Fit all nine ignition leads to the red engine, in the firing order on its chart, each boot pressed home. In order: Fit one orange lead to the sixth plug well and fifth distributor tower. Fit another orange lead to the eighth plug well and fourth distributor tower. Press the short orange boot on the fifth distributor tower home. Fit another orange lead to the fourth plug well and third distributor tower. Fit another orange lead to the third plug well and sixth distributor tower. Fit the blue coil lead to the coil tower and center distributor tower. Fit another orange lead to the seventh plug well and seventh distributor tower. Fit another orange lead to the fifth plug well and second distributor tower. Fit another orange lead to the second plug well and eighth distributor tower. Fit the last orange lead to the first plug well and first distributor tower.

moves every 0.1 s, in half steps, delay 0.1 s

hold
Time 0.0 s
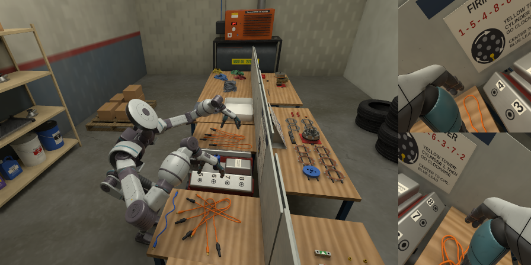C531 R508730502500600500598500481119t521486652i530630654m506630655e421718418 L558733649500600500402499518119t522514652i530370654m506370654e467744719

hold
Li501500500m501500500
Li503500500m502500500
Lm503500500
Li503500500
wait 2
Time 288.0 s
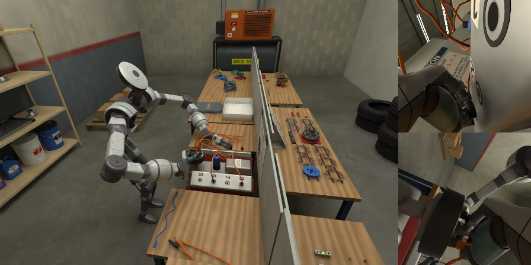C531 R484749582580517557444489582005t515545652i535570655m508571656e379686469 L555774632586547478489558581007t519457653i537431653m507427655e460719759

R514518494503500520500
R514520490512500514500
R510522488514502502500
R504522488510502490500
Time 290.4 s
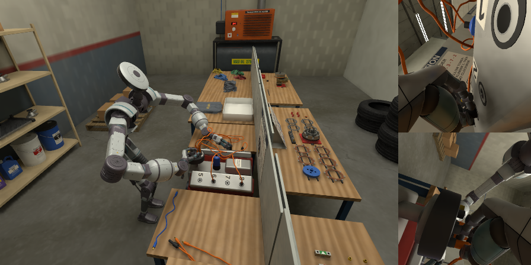C531 R485749581579518558445482581005t516545652i536570655m508571657e378687469 L555774632585548478489557581005t521456653i539434653m508427656e460718761

hold
Li495523490
L506500502
Lt507453475i497522490m497528484
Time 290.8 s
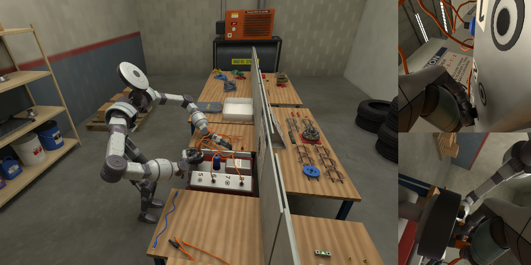C531 R485749581579518558445482581005t517545652i536570655m508571657e378687469 L554773632585548478489557581005t522455653i533432654m509427657e460718761

Rt512549474i492473488m498471483 Lt506456478i497520491m497527485
R500500500t510542480i493477490m498476486 L506504500t504463483i496514493m497522488
R500502500t507520493i496491495m500490493 L504508498t500486494i495501498m498506494
R490500494t505497500i500506499m500504497 L494500504t499509500i497485501m500491498e502494502
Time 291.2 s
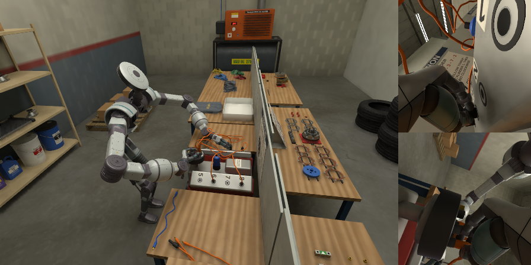C531 R485749581580518558445482581006t518545653i532571656m510572656e378687469 L554774632585548478489557581004t520454653i535432653m506426657e460718761

R476494485t504491501i502509500m499508498 L480488509t501516501i499482501m503488498e495486516
R465490477t504491500i500508499m499508498 L467482517t500519501i500481501m502488498e487484526
R461486473t502493501 L463478525t500511501i500491501m501494500
R457480471t500498500i499501499m500501500 L475476539t500503500i500498500
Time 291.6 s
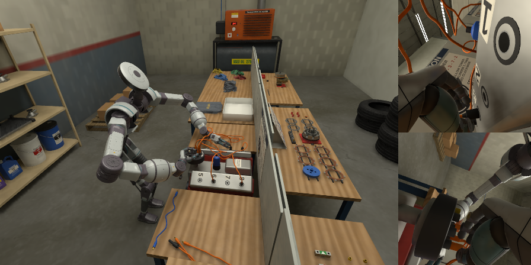C531 R479746577580517558445483581023t522536653i534580654m509580654e370685468 L549770635585548479489557581037t521471653i534413654m509414654e457715766

R453478466 L486478554t500499500i500502500
R451476464i500499501 L496476566e464470549
R453478466 L502470574e462466551
R469484477 L507464582e456464553
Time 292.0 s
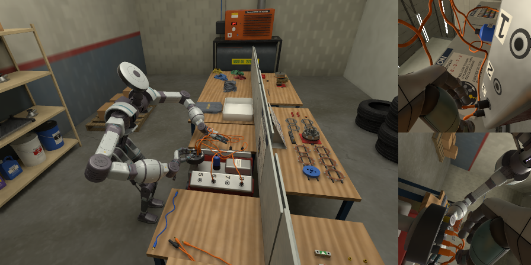C531 R469742570580517558445483582023t522536653i534579655m509580654e356682466 L547765648585548479489557581035t521470653i534415654m510414655e450709776

R488494490 L513462594e448464556
R500498500 L513452596e444458556
L507448594e442456554
L495430582
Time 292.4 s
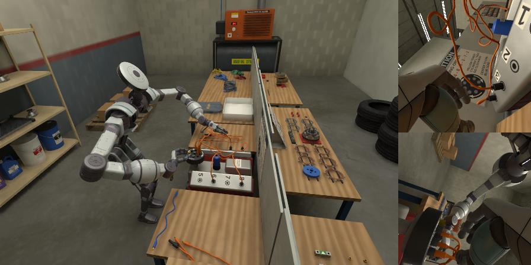C531 R468741569580517558445482581023t522536653i534579655m509580654e353682466 L549755668585548479489557581035t521470653i534415654m510414655e438700787

L484418567
L478420551
L481432539
L489460524
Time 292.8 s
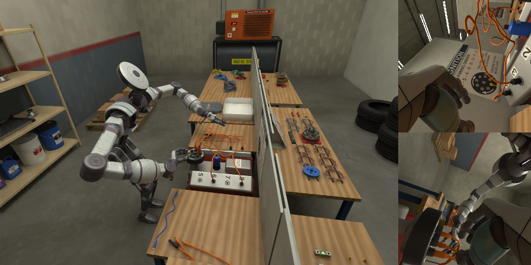C531 R467741569580517558445482581023t522536653i534579655m509580654e353682466 L545739680585548479488557582035t521470653i534415654m510414655e427691796

L498482508
hold
hold
hold
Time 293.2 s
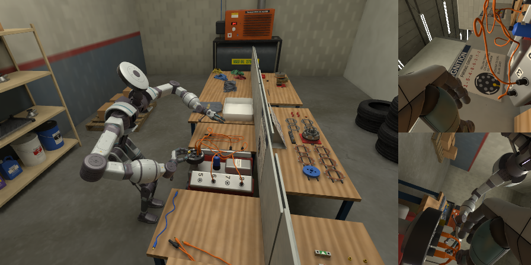C531 R467741569580517558445482581023t522536653i534579655m509580654e353682466 L544737681585548479489557581035t521470653i534415654m510414655e425690797

hold
R500500500i500501500
Rt499493502i499510502m499493496
Rt499476503i497528503m498479479
Rt500460501i492541500m498477459
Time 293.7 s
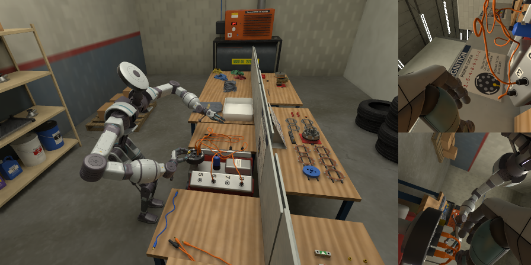C531 R467741569580517558445482581027t521533654i533585656m509575652e353682466 L544737681585548479489557581035t521470653i534415654m510414655e425690797

Rt500459497i492539496m500483448
Rt501472496i493524495m501495462
Ri494510497
Rm501500494
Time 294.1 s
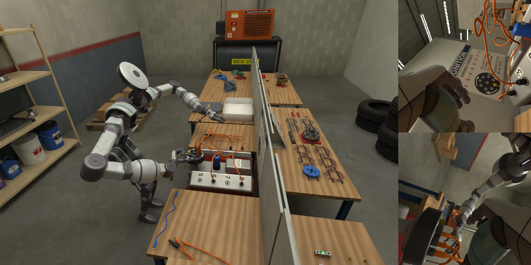C531 R467741569580517558445482581083t522488652i524629653m508554595e353682466 L544737681585548479489557581035t521470653i534415654m510414655e425690797

Rm500500498
Rt500504501i500495501m500500499
R494490488502506504500t500508501i500489502
R487476470504516510500t500510501i500487502
